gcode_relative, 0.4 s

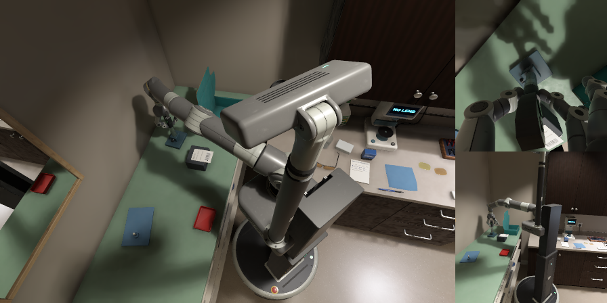R 805 165 1021, 0 0 -100, -9 -100 0, 22, tips 0 -24 175, 30 98 175, 0 22 177, -30 101 174. Base. Camera -179 373 2153, 46 -27 -85, -59 -80 -7

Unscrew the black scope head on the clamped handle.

G91 G1 X1.2 Y0.6 Z1.2 A-0.3 B0.2 C44.6 S7.5
M100 (index) 0.0 -2.4 0.9
M100 (ring) 0.0 -1.7 1.0
